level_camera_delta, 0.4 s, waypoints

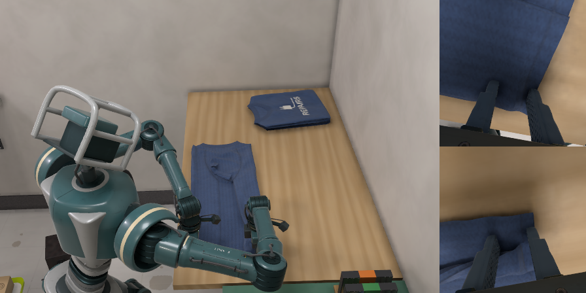R 85 1262 1097, -1 100 0, 2 0 -100, 33. L -133 1263 1098, 0 100 0, 2 0 -100, 33. Base. Camera 2079, -2 60 80, 100 3 0

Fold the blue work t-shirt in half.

R500503505500501500496 L500502506501500500496 B500500500
